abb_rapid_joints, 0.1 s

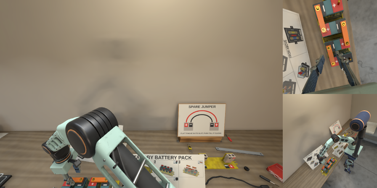R joints -58 50 9 82 -9 49 -21, 291 522 130, 0 0 -100, -100 0 0, 46. Torso joints 450. Base. Camera 11 136 797, 90 0 -44, 0 -100 0
MoveAbsJ [-57.7,49.7,8.7,81.5,-8.6,49.3,-21.4], vmax, fine, tool0;
g_MoveTo 46.0;
Set_torso [449.6];
Set_base [0.0,0.0,0.0];

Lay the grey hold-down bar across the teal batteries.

MoveAbsJ [-53.7,44.7,9.1,87.7,-8.3,48.2,-24.0], vmax, fine, tool0;
g_MoveTo 46.2;
Set_base [-0.1,-0.2,0.0];
